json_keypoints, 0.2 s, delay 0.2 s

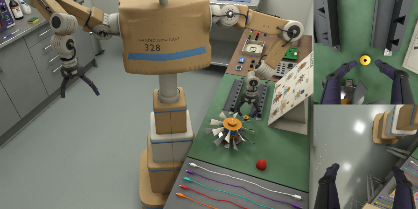R 272 -385 1167, 0 0 -100, 0 100 0, 126, tips 0 -74 146, 0 74 147. L 102 422 817, 0 0 -100, 32 95 0, 44, tips 0 31 146, 0 -30 147. Base. Camera 1166 -28 1809, -77 -3 -63, 2 100 -8
{"right": {"points": [271.8, -384.7, 1287.2, 271.6, -457.6, 1167.2, 271.6, -311.5, 1167.3], "thumb": [0.0, -74.4, 146.1], "index": [0.0, 73.6, 146.7]}, "left": {"points": [101.1, 421.4, 937.4, 112.0, 451.9, 817.5, 91.2, 391.4, 817.3], "thumb": [0.0, 30.9, 146.1], "index": [0.0, -29.7, 146.8]}, "base": [0.0, 0.0, 0.000]}

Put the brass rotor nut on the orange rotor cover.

{"right": {"points": [272.0, -384.6, 1287.2, 271.7, -457.6, 1167.2, 271.6, -311.5, 1167.3]}, "left": {"points": [99.7, 420.4, 922.8, 110.8, 451.1, 803.0, 89.9, 390.4, 802.7], "thumb": [0.0, 30.5, 145.5], "index": [0.0, -29.8, 146.0]}}
